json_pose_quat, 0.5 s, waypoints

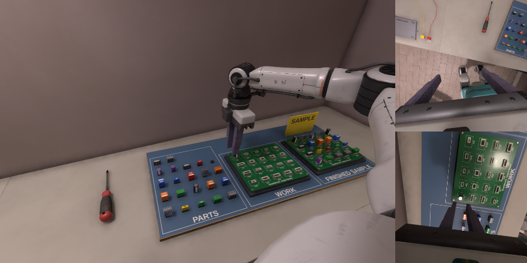R 440 -507 91, 0 0 -100, -91 41 0, 30. L 349 130 397, 0 0 -100, 0 -100 0, 128. Base. Head -42 34. Camera 135 -60 523, 61 -56 -57, -68 -74 0
{"right": {"position": [0.440, -0.507, 0.091], "rotation": [0.001, -0.542, 0.840, 0.001], "gripper": 0.030}, "left": {"position": [0.349, 0.130, 0.397], "rotation": [0.000, 1.000, 0.000, 0.000], "gripper": 0.128}, "base": [0.000, 0.000, 0.000], "head": [-0.741, 0.601]}

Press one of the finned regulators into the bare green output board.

{"right": {"position": [0.462, -0.402, 0.067], "rotation": [0.000, -0.542, 0.840, 0.000]}, "head": [-0.740, 0.601]}
